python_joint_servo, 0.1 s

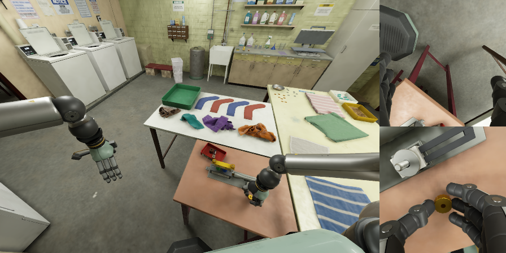R joints 77 73 -123 116 -48 -22 -95, 321 -382 901, 0 0 -100, -77 -64 0, 19, tips 0 -19 144, 23 14 145, 0 18 147, -23 14 146. L joints 112 50 -119 111 -74 8 -17, 497 283 1133, 1 0 -100, 97 26 1, 126, tips 0 76 145, 23 -74 147, 0 -74 147, -23 -74 147. Torso joints 924. Base. Camera 136 -14 1655, 72 -12 -69, -16 -99 0
right.servo_j([1.337, 1.277, -2.154, 2.020, -0.834, -0.384, -1.656])
right.gripper.move(0.019)
right.move_thumb(0.000, -0.019, 0.144)
right.move_index(0.023, 0.014, 0.145)
right.move_middle(0.000, 0.018, 0.147)
right.move_ring(-0.023, 0.014, 0.146)
left.servo_j([1.953, 0.876, -2.078, 1.929, -1.283, 0.147, -0.297])
left.gripper.move(0.126)
left.move_thumb(0.000, 0.076, 0.145)
left.move_index(0.023, -0.074, 0.147)
left.move_middle(0.000, -0.074, 0.147)
left.move_ring(-0.023, -0.074, 0.147)
torso.move(0.924)
base.move(0.000, 0.000, 0.000)

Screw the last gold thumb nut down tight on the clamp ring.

right.servo_j([1.364, 1.300, -2.142, 2.050, -0.877, -0.379, -1.660])
right.gripper.move(0.004)
right.move_thumb(0.000, -0.015, 0.143)
right.move_middle(0.000, 0.011, 0.145)
right.move_ring(-0.023, 0.015, 0.145)
left.servo_j([1.954, 0.878, -2.078, 1.931, -1.283, 0.147, -0.296])
